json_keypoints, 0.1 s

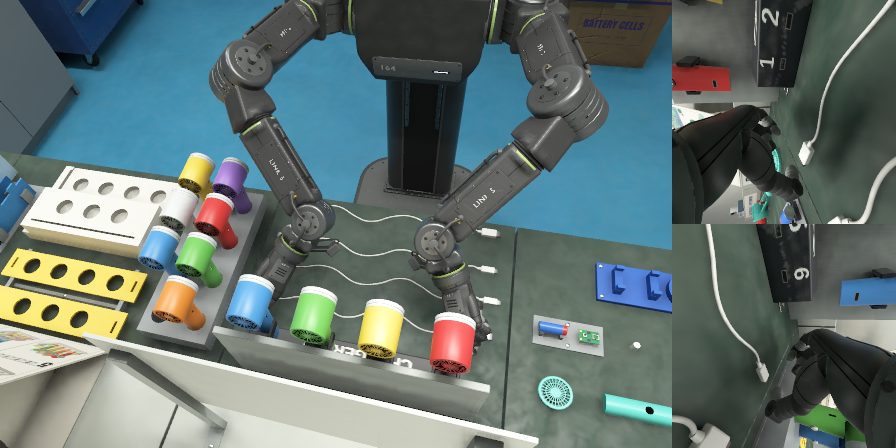R 650 -223 828, -1 -64 -77, 100 -1 0, 27, tips 13 12 90, 13 66 91, 5 37 63, -8 34 56, -18 33 50. L 655 199 829, 1 64 -77, -100 1 0, 30, tips 13 -10 91, 13 -68 91, 5 -37 62, -8 -34 56, -18 -33 50. Base. Camera 1002 109 1701, -51 -21 -83, -24 97 -10
{"right": {"points": [651.5, -145.9, 920.1, 627.0, -222.9, 828.3, 673.6, -223.4, 828.1], "thumb": [13.3, 12.4, 90.2], "index": [13.2, 66.4, 91.3], "middle": [5.2, 36.7, 62.5], "ring": [-8.4, 33.6, 55.6], "little": [-18.2, 33.0, 50.2]}, "left": {"points": [653.3, 122.1, 921.2, 629.6, 199.6, 829.3, 679.5, 198.9, 829.4], "thumb": [12.8, -9.9, 90.7], "index": [13.0, -68.4, 91.2], "middle": [5.2, -36.5, 62.3], "ring": [-8.3, -33.8, 55.6], "little": [-17.5, -32.7, 50.4]}, "base": [0.0, 0.0, 0.000]}

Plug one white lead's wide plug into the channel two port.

{"right": {"points": [650.8, -145.2, 912.3, 627.6, -222.1, 820.5, 671.5, -222.6, 820.3], "thumb": [13.3, 15.4, 90.2], "index": [13.2, 62.4, 91.3], "middle": [5.2, 37.2, 62.2], "ring": [-8.4, 34.3, 55.3], "little": [-17.9, 32.3, 49.8]}, "left": {"points": [651.5, 123.5, 912.5, 628.5, 200.8, 820.6, 675.3, 200.5, 820.6], "thumb": [12.8, -13.9, 90.7], "index": [13.0, -64.4, 91.2], "middle": [5.2, -37.1, 62.1], "ring": [-8.3, -33.1, 55.5], "little": [-17.3, -32.7, 50.5]}, "base": [0.1, 0.0, 0.000]}
